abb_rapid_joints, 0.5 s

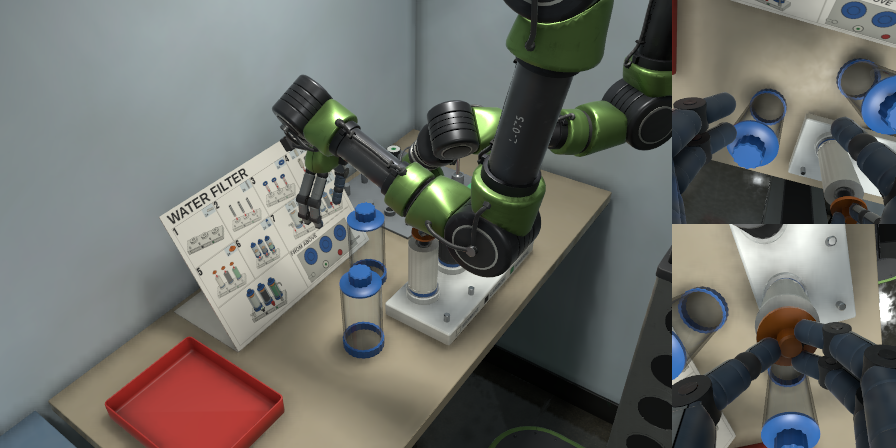R joints -54 -3 106 -36 -85 -119, 357 51 1011, -2 -3 -100, -98 18 1, 7, tips 0 -11 145, 12 16 147, -12 12 146. L joints 0 2 110 35 -100 109, 486 171 1065, 4 9 -100, 17 -98 -8, 66, tips 0 42 146, 12 -41 147, -12 -41 147. Torso joints 833. Base. Camera -190 897 1774, 53 -59 -60, -77 -63 -6
T_ROB_R: MoveAbsJ [-54.3,-3.4,105.8,-35.8,-85.4,-118.7], vmax, fine, tool0;
T_ROB_R: g_MoveTo 7.4;
T_ROB_R: Set_thumb [0.0,-10.5,145.3];
T_ROB_R: Set_index [11.5,15.7,146.9];
T_ROB_R: Set_middle [-11.5,12.2,145.9];
T_ROB_L: MoveAbsJ [-0.2,2.2,109.6,34.9,-100.1,108.5], vmax, fine, tool0;
T_ROB_L: g_MoveTo 65.7;
T_ROB_L: Set_thumb [0.0,42.0,145.7];
T_ROB_L: Set_index [11.5,-40.8,146.6];
T_ROB_L: Set_middle [-11.5,-40.9,146.8];
Set_torso [833.2];
Set_base [0.0,0.0,0.0];

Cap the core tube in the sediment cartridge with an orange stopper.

T_ROB_R: MoveAbsJ [-54.3,-3.4,102.1,-36.2,-82.6,-116.7], vmax, fine, tool0;
T_ROB_R: g_MoveTo 0.0;
T_ROB_R: Set_thumb [0.0,-1.8,141.7];
T_ROB_R: Set_index [11.5,5.7,142.9];
T_ROB_R: Set_middle [-11.5,7.1,144.0];
T_ROB_L: g_MoveTo 65.8;
T_ROB_L: Set_thumb [0.0,41.9,145.7];
T_ROB_L: Set_index [11.5,-42.0,146.6];
T_ROB_L: Set_middle [-11.5,-40.6,146.8];
Set_base [0.1,0.0,0.0];
